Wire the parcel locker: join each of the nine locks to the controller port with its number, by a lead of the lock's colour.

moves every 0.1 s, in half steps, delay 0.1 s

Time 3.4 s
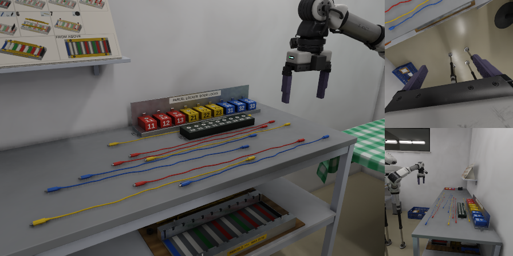C521 R579560455499600501592500539110e662536469

hold
B504500501
B514500505
B528500510
B542500516
B553500520
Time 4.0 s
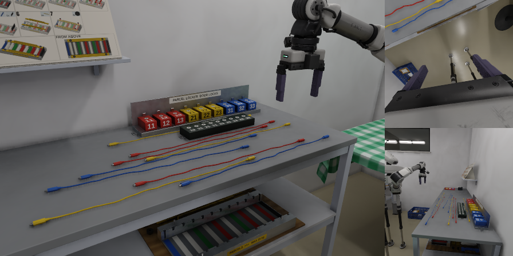C521 R573559462499600501591500542110e655536478

B562500523
B566501524
B568501524
B565501524
B559500522
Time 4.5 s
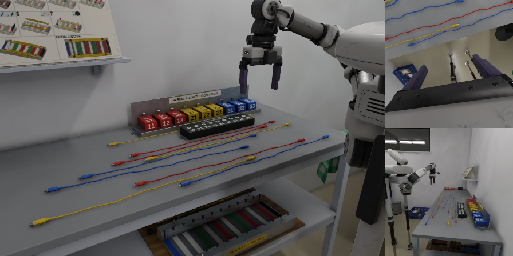C521 R549560485499600501587500549110e630536507

B550500519
B538500514
B525500509
B511500504
hold
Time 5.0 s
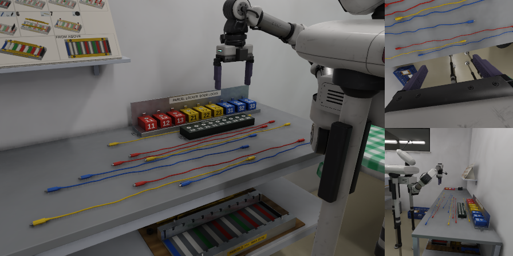C521 R536560496500600500585500553110e615536522

hold
hold
hold
hold
hold
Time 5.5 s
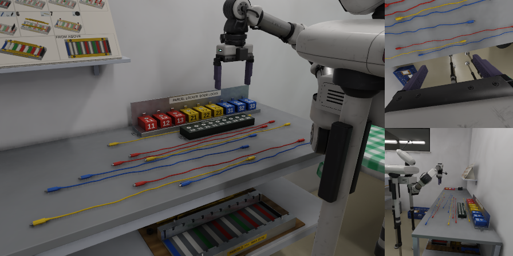C521 R536560495499600501585500553110e616536521

R491508517497504503460
R479516536494508506460
R467524559490512510460
R459530573488514514500
R451536585487518515460
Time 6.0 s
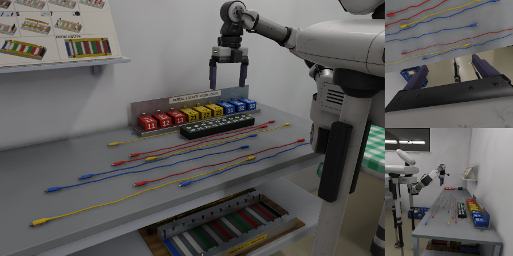C521 R530564505493600495588508546092e615543525

R447538592487520515460e494542520
R445540596485520517460
R447540595487520518461
R450538589488520517500
R453532581488518514500
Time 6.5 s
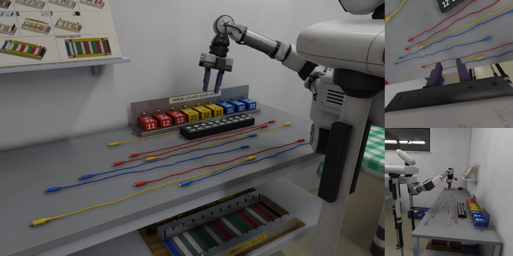C521 R517573529478596485592526529024e612554530

R462524564490514512500
R472520549493510510500
R484510526497506506500
hold
hold
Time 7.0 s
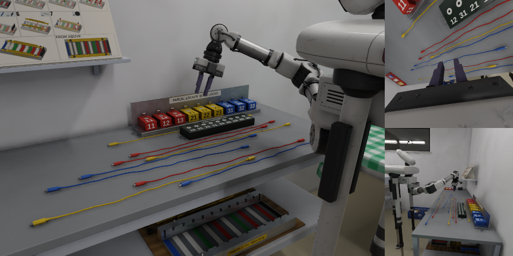C521 R511577539471594481592533520024e609559532

hold
R501500501
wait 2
R499500499
R492500494497502503500e506494497
R485498490496504507500e506494497
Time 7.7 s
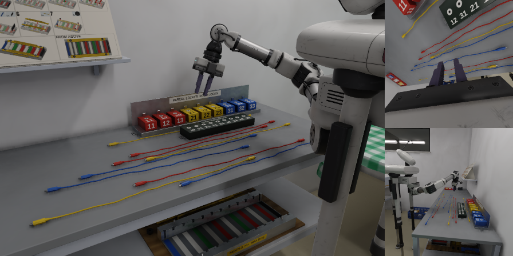C521 R511577539470594481592533520024e609559532

R476498484493506513500e507496499
R469496479488508517500e510500499
R461494474484510518500e507498499
R457490469480514522500e511498497
R451486466477516525500e514496498
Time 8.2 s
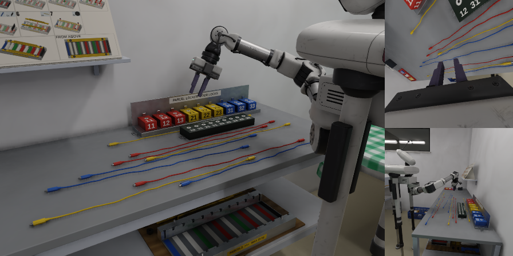C521 R503576534458587475589545510024e611558531

R447480465471520528500e518496496
R444474465467522529500e516496496
R443470466462526530500e520496495
R444464473458530532500e521500496
R445458480453534531500e523498495
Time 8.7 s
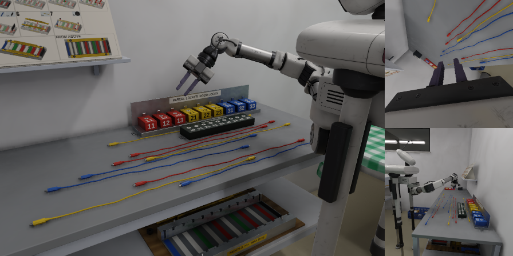C521 R490570525433565464574564478024e615557530

R451454492450538531500e523498495
R455452505446540530500e524496494
R460454519443544530500e524496494
R468460536440548527500e526496492
R479466553439550525500e526496492
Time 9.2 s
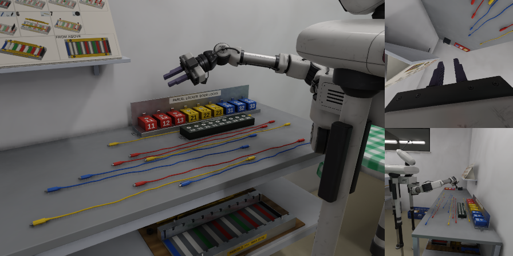C521 R478559525409528470541557429024e621555529

R490474570439552525500e526496492
R501486582437556524500
R515502594439558523500
R529516600442558520500
R541528604444558517500e521494491
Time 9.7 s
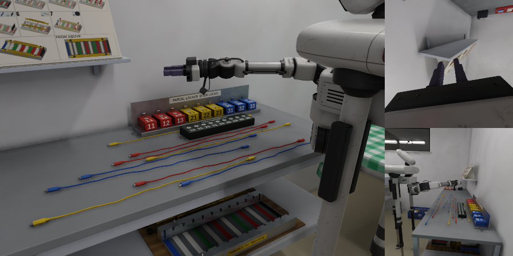C521 R478556545400502508492511401024e627554527

R553538599447558514500e519494491
R563550595453558512500e519494491
R571558587457558510500e516492490
R577560578462556509500e514492492
R582562566466552508500e514494492
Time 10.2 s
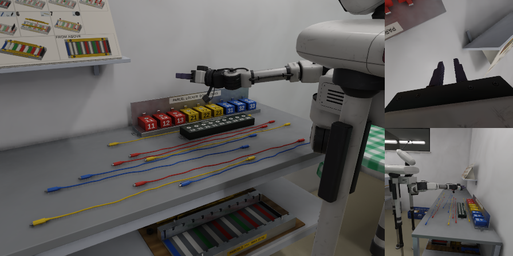C521 R493567569416504554447468421024e631553524

R579560554472548505500e513494493
R577556543474542502500e510494493
R570548533479536501500e507492493
R562542524483532502500e506494494
R549534517487526501500
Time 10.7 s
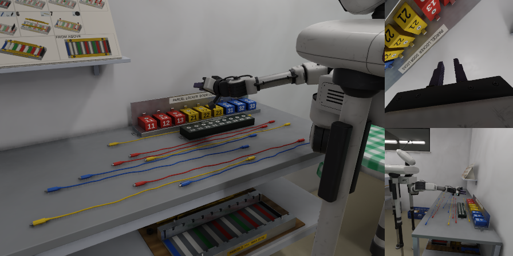C521 R512581580441517579425451455024e635552523

R536524512492518500500
R524514508494512500500
hold
R501502501
hold
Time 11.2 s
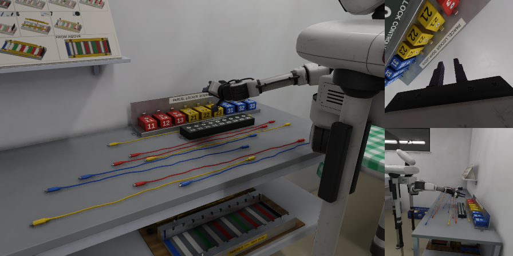C521 R519586583451522584421448467024e635552522

hold
R508502506497504497500
R520504512492510494500e503500500
R533508521487516493500e504508502
R545512529483522491500e504518504
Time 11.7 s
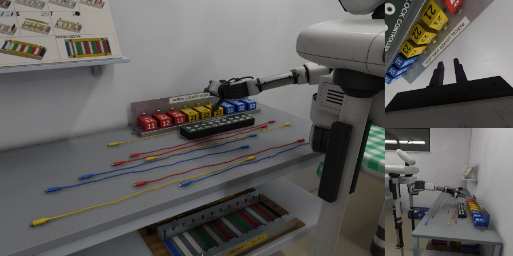C521 R522587585457527586418449474024e636552522

R551514537480526488500e500512503
R556514538478530485500e494500503
R557514537476530487500e490506507
R559516535475530485500e487510510
R560520537475530485500
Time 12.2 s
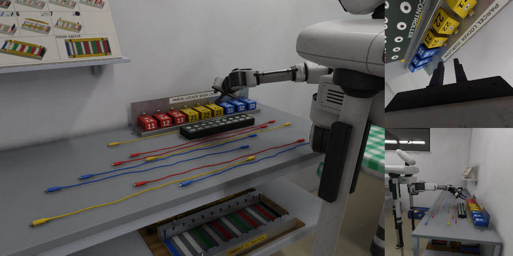C521 R536590594482547586410457505024e635555524

R560520537478530485500
R559520535478530485500
R560522537478532485500
R557524537476532487500
R557524537476530487500
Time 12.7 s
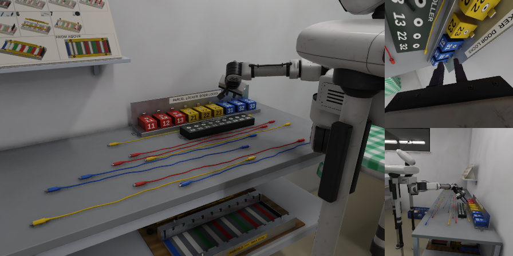C521 R551596604511564576411473536024e628554526

R556526535476530487500e462498512
R559528535478530485500
R556530535478530485500
R553538532478530485500
R543552525482524487500
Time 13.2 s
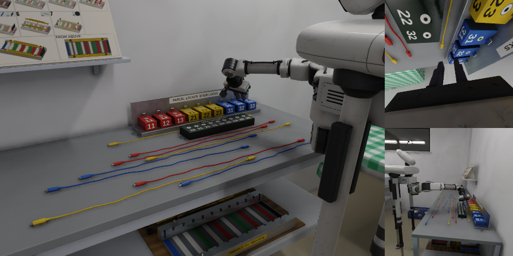C521 R565603613537575555422493562024e618556530

R531562518487516493500
R517558509493508496500
R506542503499504499500
R500522500
hold
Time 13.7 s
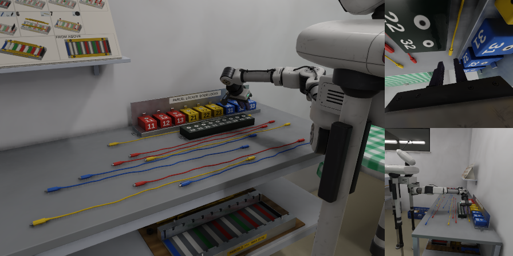C521 R569615615544577547427500568024e614563532

hold
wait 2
R505510509
R512520519e494504503
R519532529500502500500e493514504
R522534534
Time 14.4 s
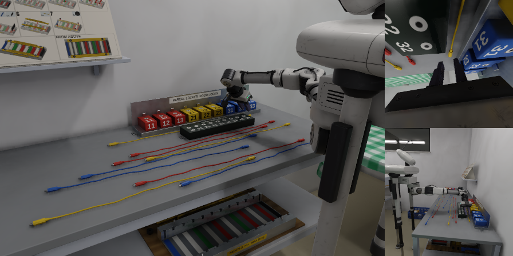C521 R571618618544576547427500568024e614565532

R519536529500502500500
R515532522
R511528512
R508522509
R504514504
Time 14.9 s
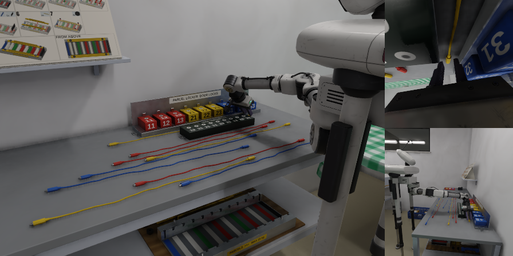C521 R575626623545577546428500569024e613570534

hold
hold
R500500500500502500476
hold
hold
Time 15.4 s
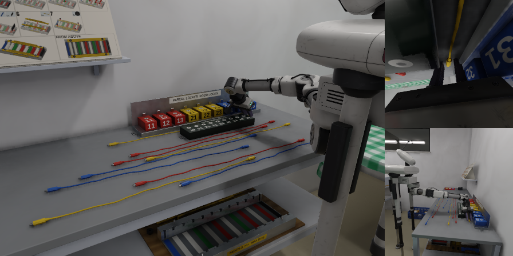C521 R575627624545577546428500570016e613571534

hold
hold
hold
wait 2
R500490500501504504500
R500480500501508510500
